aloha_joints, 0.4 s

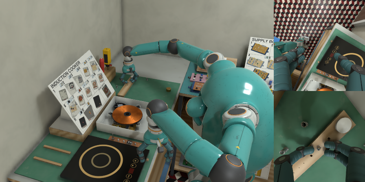R joints 70 73 -67 57 -86 79 -31, 519 -538 19, -2 -2 -100, -86 -50 3, 23, tips 0 -21 129, 12 19 131, -12 19 131. L joints 87 94 -58 129 -72 92 68, 341 292 198, -1 0 -100, 98 18 -1, 78, tips 0 48 146, 12 -47 147, -12 -47 147. Torso joints 469. Base. Camera 366 1004 976, 5 -83 -55, -100 -7 1
[1.516, 1.637, -1.021, 2.251, -1.249, 1.601, 1.188, 0.62, 0.000, 0.048, 0.146, 0.012, -0.047, 0.147, -0.012, -0.047, 0.147, 1.229, 1.283, -1.173, 1.000, -1.505, 1.380, -0.545, 0.18, 0.000, -0.021, 0.129, 0.012, 0.019, 0.131, -0.012, 0.019, 0.131, 0.469, 0.000, 0.000, 0.000]

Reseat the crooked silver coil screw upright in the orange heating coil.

[1.516, 1.637, -1.021, 2.251, -1.249, 1.601, 1.188, 0.62, 0.000, 0.049, 0.146, 0.012, -0.047, 0.147, -0.012, -0.048, 0.147, 1.219, 1.300, -1.170, 1.021, -1.500, 1.377, -0.543, 0.17, 0.000, -0.020, 0.130, 0.012, 0.019, 0.131, -0.012, 0.019, 0.131, 0.469, 0.000, 0.000, 0.000]
